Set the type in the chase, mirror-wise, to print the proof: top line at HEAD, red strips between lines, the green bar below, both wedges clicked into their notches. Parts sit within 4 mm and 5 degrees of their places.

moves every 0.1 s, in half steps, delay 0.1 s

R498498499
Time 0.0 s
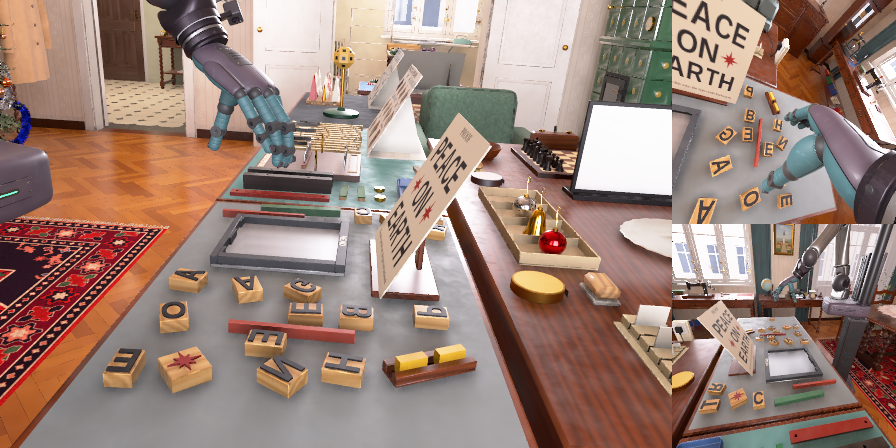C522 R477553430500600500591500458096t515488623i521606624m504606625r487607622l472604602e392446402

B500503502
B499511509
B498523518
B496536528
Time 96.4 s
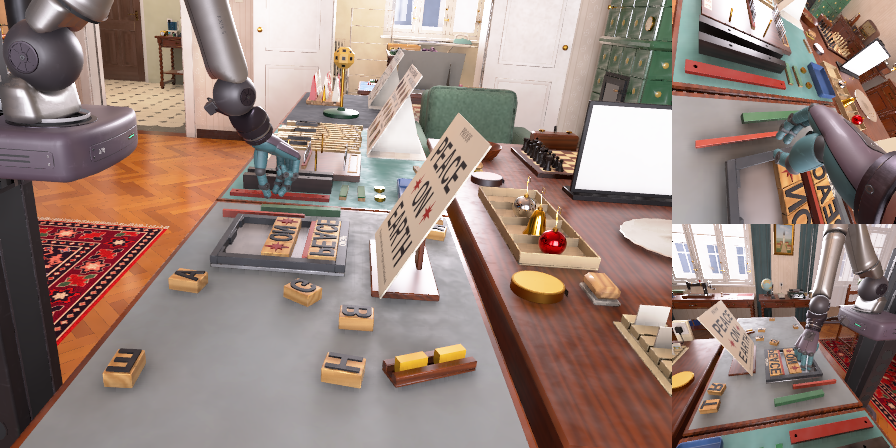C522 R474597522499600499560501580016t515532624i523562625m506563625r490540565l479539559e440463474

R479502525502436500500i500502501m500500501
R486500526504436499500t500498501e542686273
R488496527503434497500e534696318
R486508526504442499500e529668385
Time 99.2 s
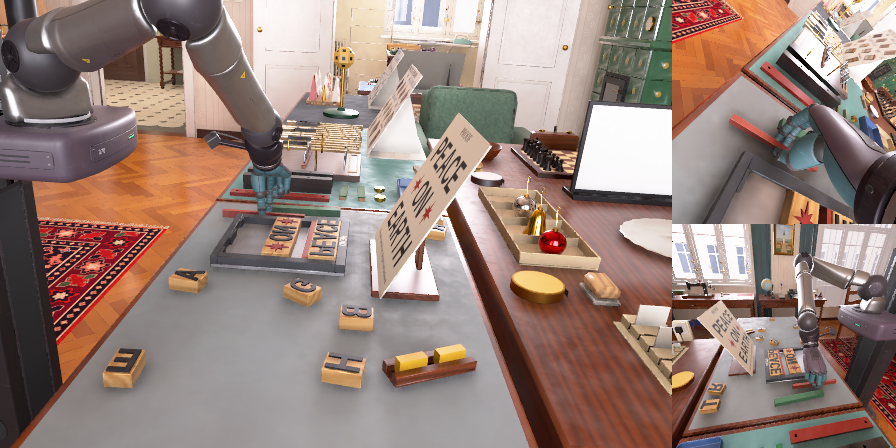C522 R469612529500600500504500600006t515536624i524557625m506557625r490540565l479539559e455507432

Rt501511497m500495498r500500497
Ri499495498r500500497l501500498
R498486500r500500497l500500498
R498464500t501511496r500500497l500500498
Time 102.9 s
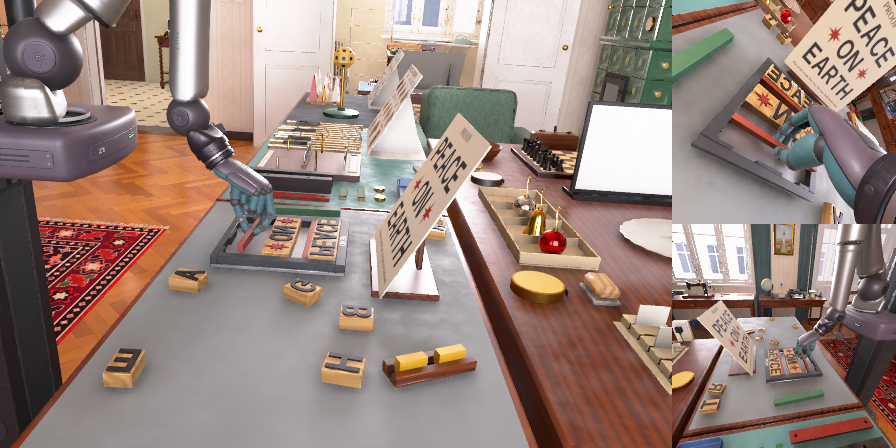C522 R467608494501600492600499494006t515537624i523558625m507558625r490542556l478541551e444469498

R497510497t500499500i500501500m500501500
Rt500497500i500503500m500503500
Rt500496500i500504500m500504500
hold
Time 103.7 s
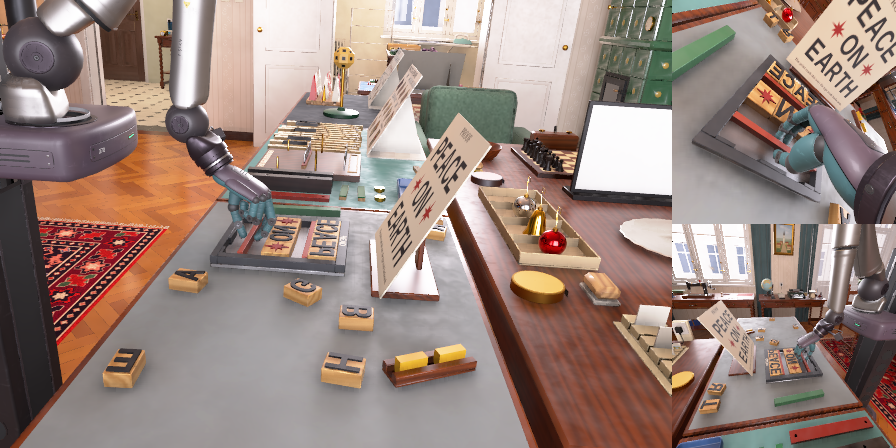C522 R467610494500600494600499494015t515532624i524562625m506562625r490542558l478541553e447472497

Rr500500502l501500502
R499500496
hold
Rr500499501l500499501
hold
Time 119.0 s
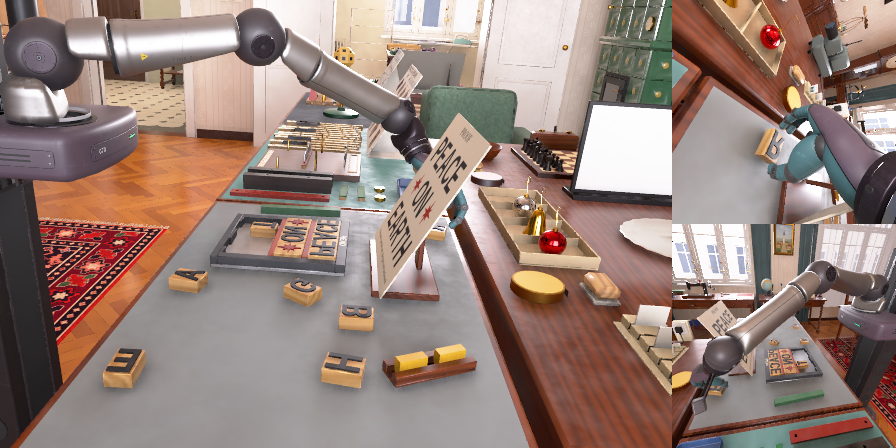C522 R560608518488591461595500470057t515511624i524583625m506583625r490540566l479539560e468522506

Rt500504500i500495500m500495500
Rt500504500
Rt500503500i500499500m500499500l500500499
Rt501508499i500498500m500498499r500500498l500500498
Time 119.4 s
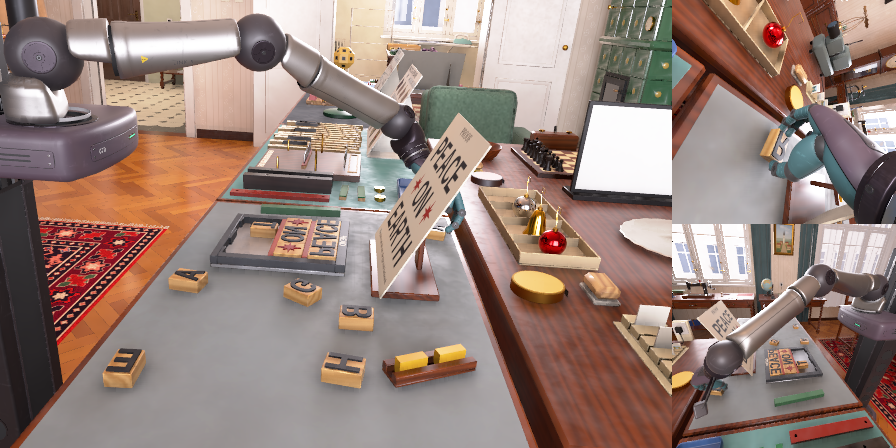C522 R560611518488591461595500470048t515514624i524578625m506577625r490540566l479539560e468523506

Rt501512499i499496500m500496499r500500497l501500497
hold
R497486497t501512498i499493499m500494499r500500497l501501497
R497464497r500500497
R487438505500492500500l500500498
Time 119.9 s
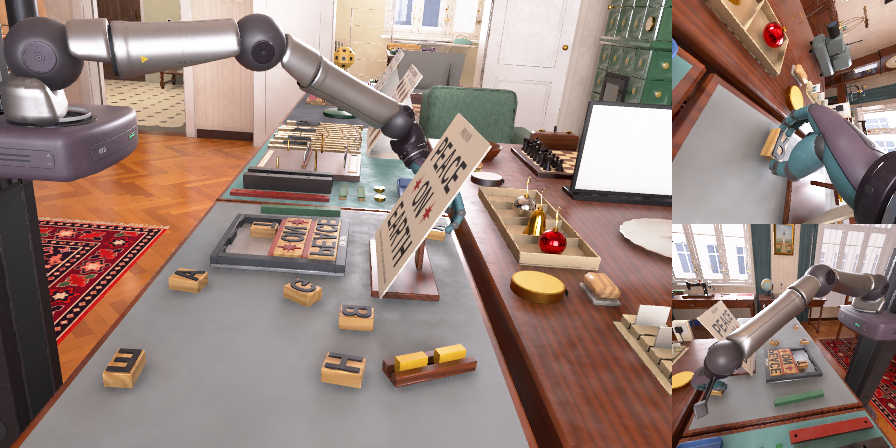C522 R560610518488591461595500470046t515516624i523578626m506577625r491540562l479540556e468523506

R466418522498476500500i500492499r499500497l500500498e479390497
R439422545496452499500
R413446566494430499500m500497500r500501497l500501498
R393472576492416500500
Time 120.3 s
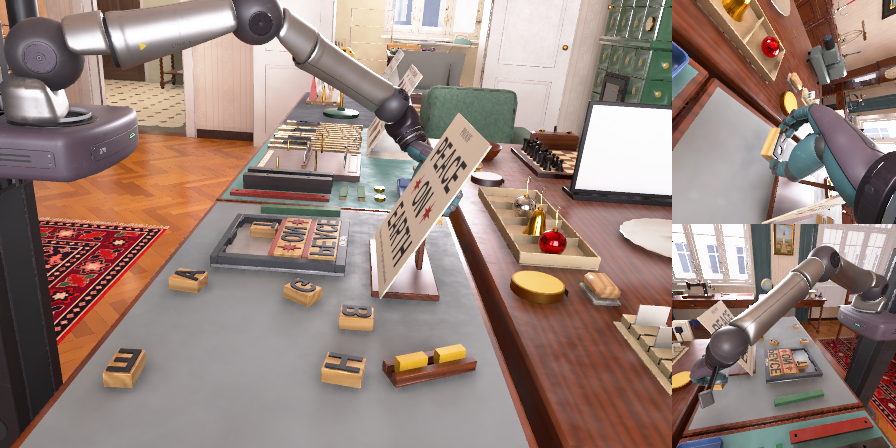C522 R557600521492591459598500480045t515517624i524578625m507575625r490540559l479540554e465509505

R381488581492408500500
R376494584492404500500t502511499r499501499l500501499
R374496585491404498500
R373498583491406498500
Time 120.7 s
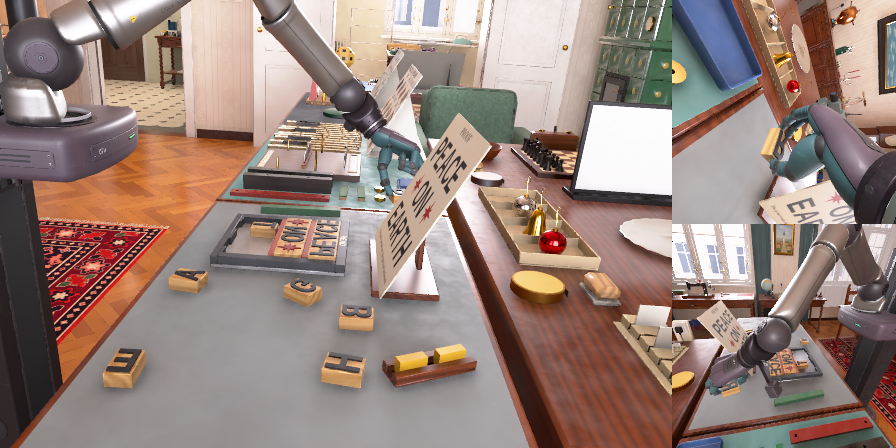C522 R541596534514589456596498528045t515517624i524578625m507575625r490541557l478541552e456488507

R376500576493406497500r500502499l500500499
R380502565494408499500e492462446
R384502550496406499500
R392500531498404499500
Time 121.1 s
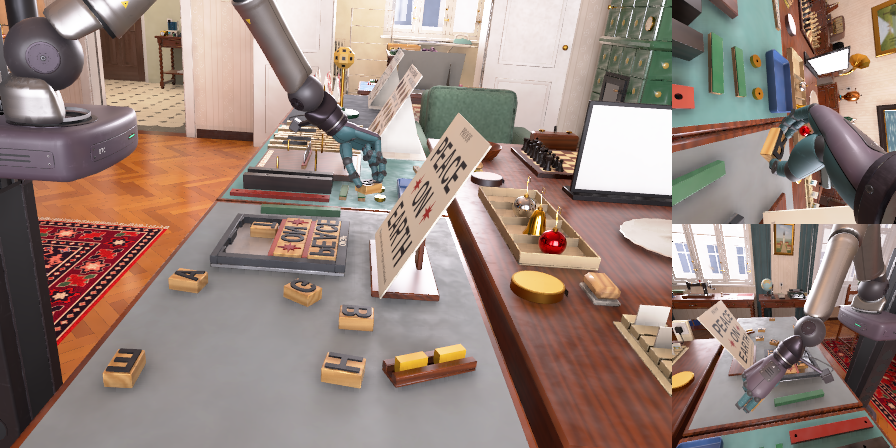C522 R523596547537586465569499572045t515517624i524578625m507575625r490543556l478542551e449478507

R400498511500402498500
R407496487502402500500
R413496463504402499500
R423496436504404501500
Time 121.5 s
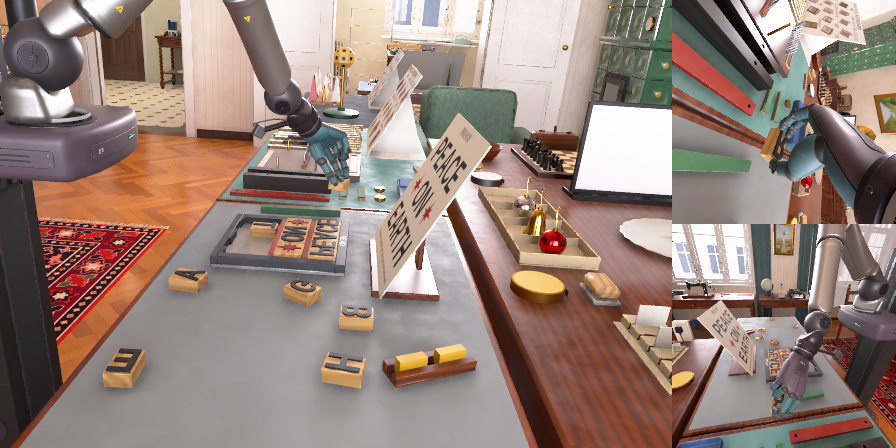C522 R506597551549586487524501597045t515517624i524578625m507575625r490543556l478542551e454478485

R432496409503404503500
R441494388503404503500e475626251
R447494371501404504500e452626277
R450494364501404504500e442616321
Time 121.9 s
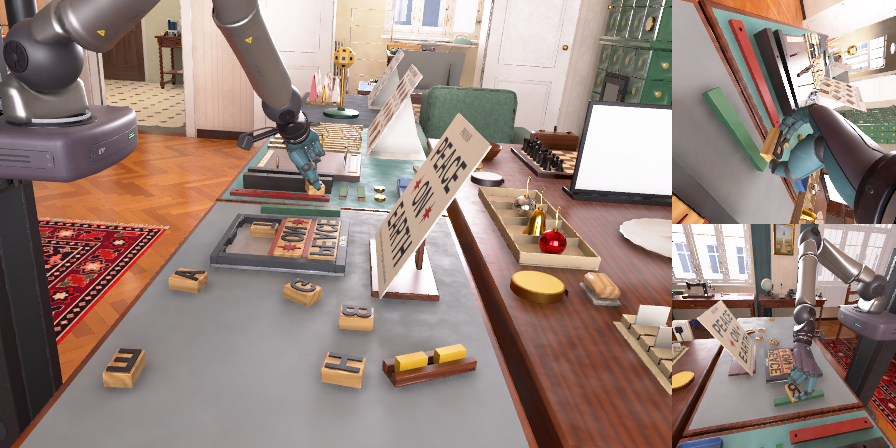C522 R493597541547587513471501596045t515517624i524578625m507575625r490543556l478542551e456491447

R451496359499404506500e445596369
R451498359499404506500e452568408
R451500361497404507500e466542444
R450500364495404505500e478526466
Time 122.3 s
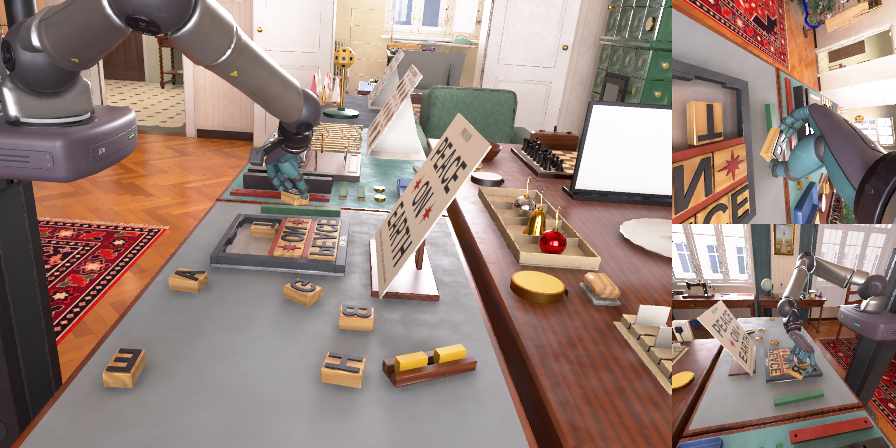C522 R484597520532588534427501568045t515517624i524578625m507575625r490543556l478542551e447507423

R451500368495404503500e488510484
R456506383495416503500e496510493
R467518411497436503500e504510501
R479526445497460503500e509514504
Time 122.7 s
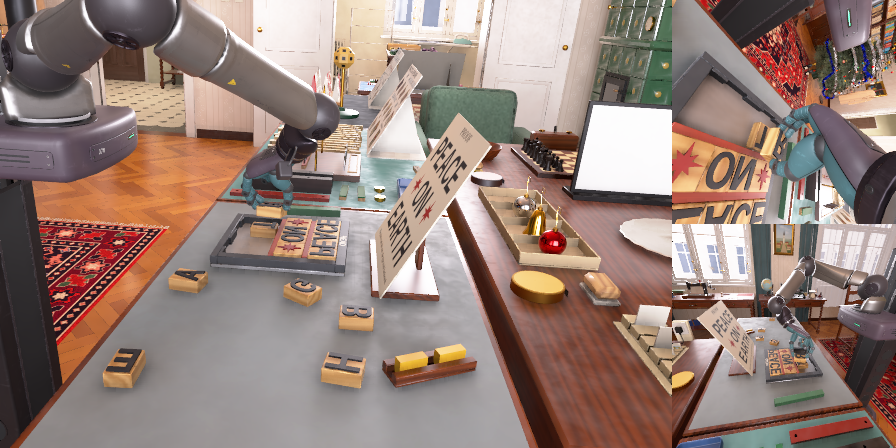C522 R475598500511590542403501523045t515517624i524578625m507575625r490543556l478542551e444509418

R492520473
hold
hold
hold
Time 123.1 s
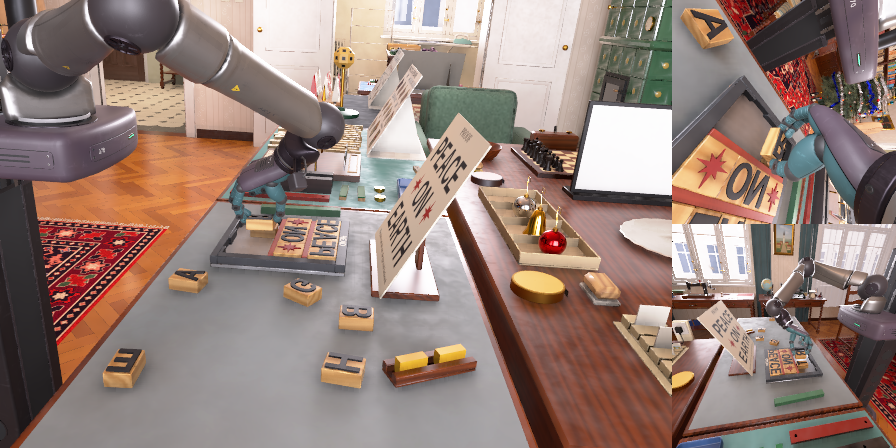C522 R472601493502591542400500505045t515517624i524578625m507575625r490543556l478542551e445511418

R500500500
hold
hold
R500500502
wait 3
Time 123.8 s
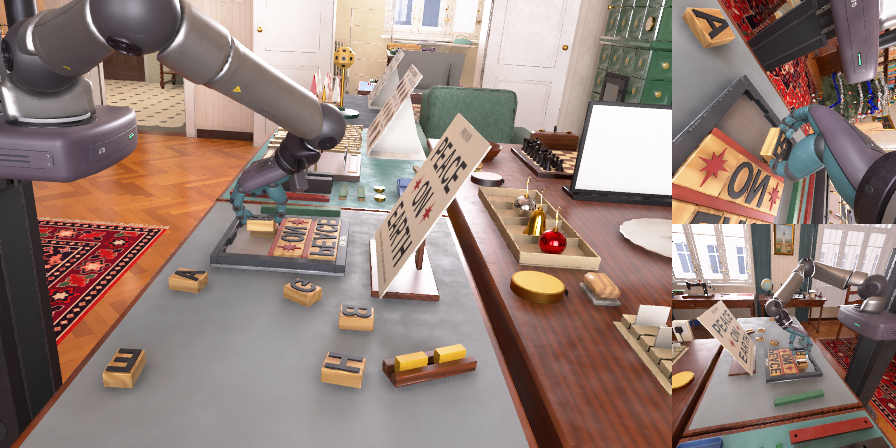C522 R473601493502591542400500505045t515517624i524578625m507575625r490543556l478542551e445511419

R500500498509498502500
R499502496517498504500
R501504494524498505500
R500506492524498507500
R501516494517498504500
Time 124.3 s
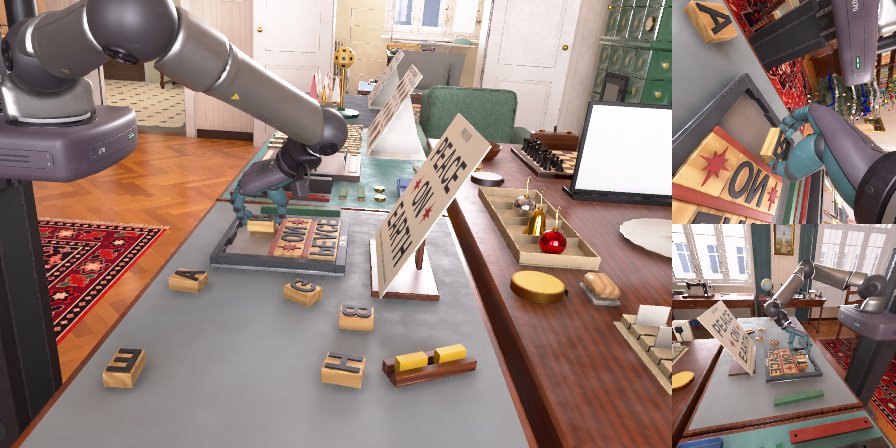C522 R473601493500588548400498504045t515517624i524578625m507575625r490543556l478542551e444514417

R499526496
R494530501504500491500
R490526502499500480500
R488518503498500476500
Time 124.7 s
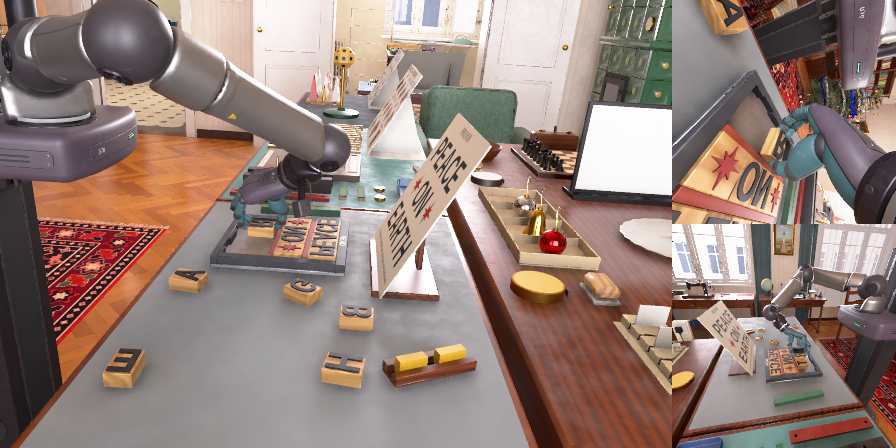C522 R473605492499584555400496503045t515517624i524578625m507575625r490543556l478542551e444520415

R491508504499500480500t501508499i498494499m500498499
R493504504501500485500t500503500i499498500m500499500
R495502503499500488500t500499500i500501500m500501500
Rt500497500i501503500m500503500
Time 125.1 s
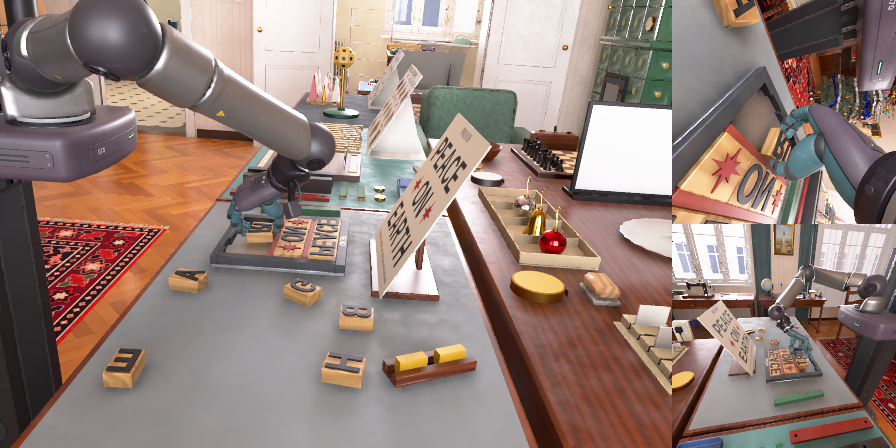C522 R472607493508583555400508503045t515516624i524578625m507575625r490543556l478542551e441518413

Rt500495500i501505500m500506500
Rt500495500i500505500m500506500r500498504l501499504
Rt500497500i499501500r500499503l500499503
Rm500502500r500498507l501498506
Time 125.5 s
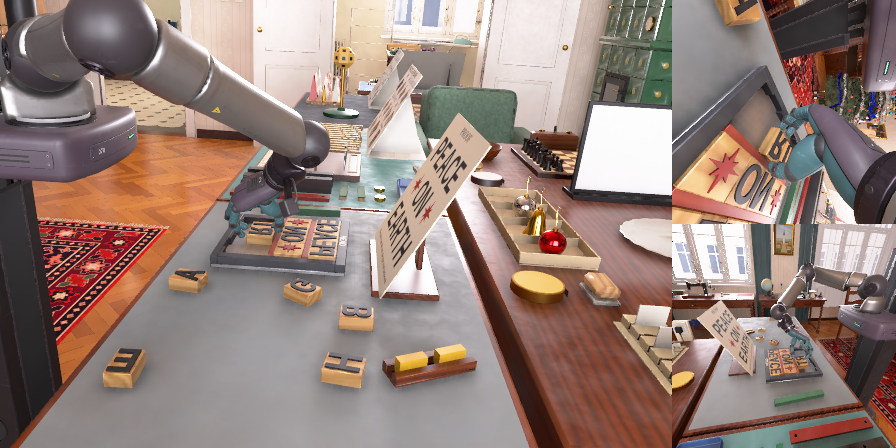C522 R472607493511583554401511503055t515512624i525584626m507580625r490543557l478541552e440517412

Rr500499504l500500503
R500486500r500500504l500500503
R498464500r500500502l500500502
R491446504486504503500t500498500i500501500m500502500r500500502
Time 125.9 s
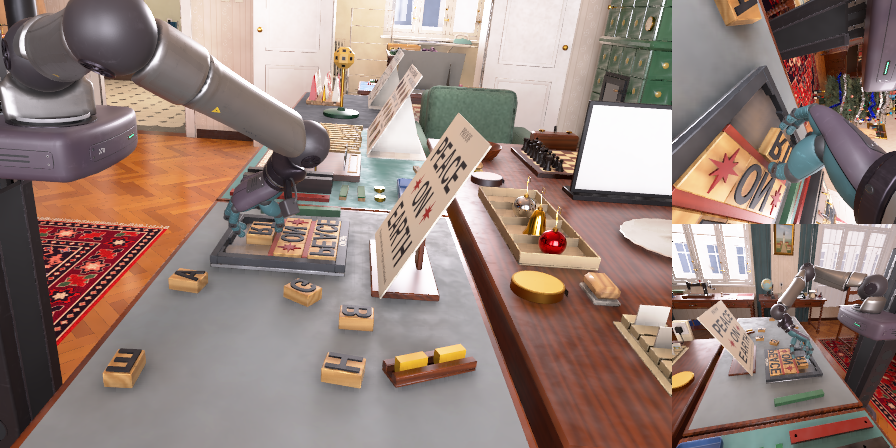C522 R472607493511583554401511503056t515512624i524583626m507582625r490541563l478540557e440517412

R476440512463512509500
R464450521440520516500r500500501l501500501
R457468528425524522500r500499501
R459482526425524524500
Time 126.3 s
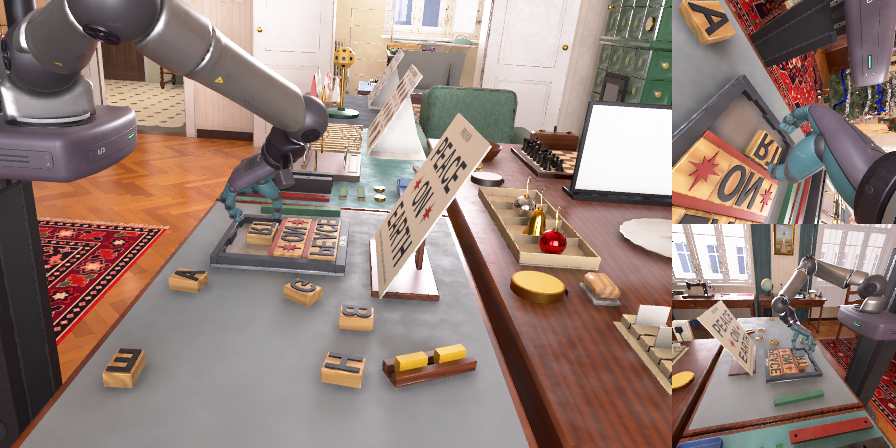C522 R469599494510591541401508507059t515510624i524584626m507584625r490541565l478540559e441506417

R466492522437520521500l500499501
R476496514456516514500
R485498508
hold
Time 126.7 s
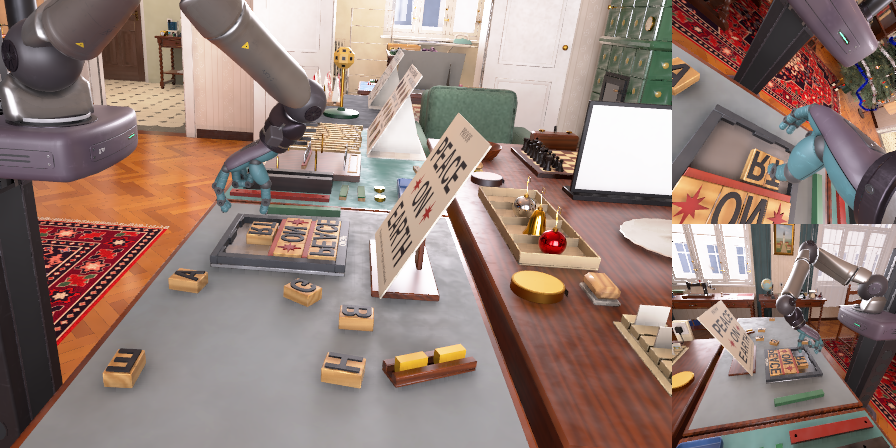C522 R463598496502600505401501517059t515510624i524584626m507584625r490540566l479539560e450495433

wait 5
R498498499
hold
hold
B499496500
